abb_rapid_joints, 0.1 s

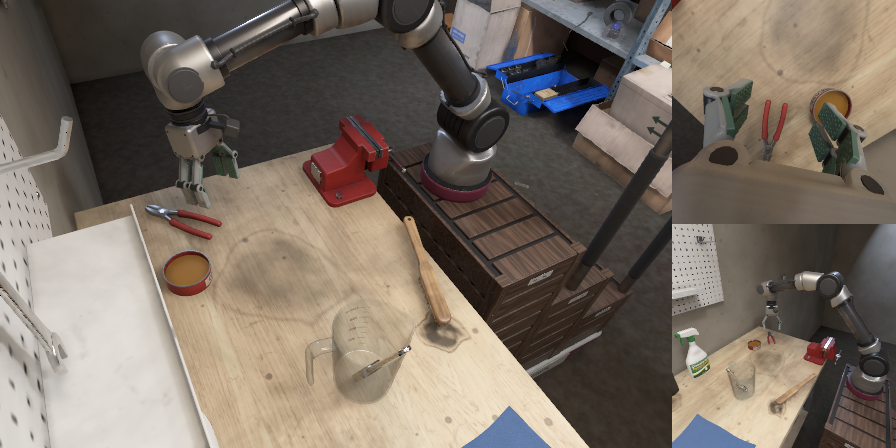R joints -1 35 72 9 79 52, 879 -98 1047, -11 15 -98, 79 61 0, 84. Camera 1027 619 1681, -36 -60 -72, -89 46 6
MoveAbsJ [-1.3,35.0,72.3,8.8,79.1,51.6], vmax, fine, tool0;
g_MoveTo 84.2;

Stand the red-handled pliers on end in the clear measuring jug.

MoveAbsJ [-2.5,34.9,81.2,1.9,65.5,50.2], vmax, fine, tool0;
